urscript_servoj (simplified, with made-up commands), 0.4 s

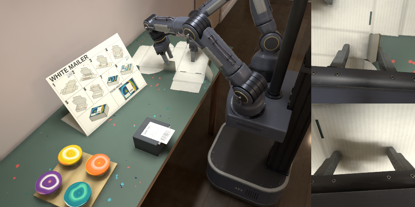R joints -11 31 9 104 -29 56 26, 439 -107 15, 1 0 -100, -22 98 0, 100. L joints -19 51 -3 61 -5 90 33, 518 59 65, -32 -10 -94, -21 98 -3, 56. Torso joints 357. Base. Camera -63 1113 872, 41 -61 -68, -87 -48 -9
right: servoj([-0.1996, 0.5455, 0.1615, 1.8068, -0.5092, 0.9714, 0.4458])
right: rq_move(24)
left: servoj([-0.3309, 0.8917, -0.0594, 1.0593, -0.0893, 1.5735, 0.5681])
left: rq_move(125)
set_torso([0.357])
set_base([0.000, 0.000, 0.0000])

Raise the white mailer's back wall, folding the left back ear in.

right: servoj([-0.1947, 0.5649, 0.1559, 1.8206, -0.5199, 0.9485, 0.4417])
right: rq_move(23)
left: servoj([-0.3154, 0.8915, -0.0707, 1.0582, -0.1055, 1.5942, 0.5466])
left: rq_move(255)
set_torso([0.356])
set_base([0.000, 0.000, -0.0001])
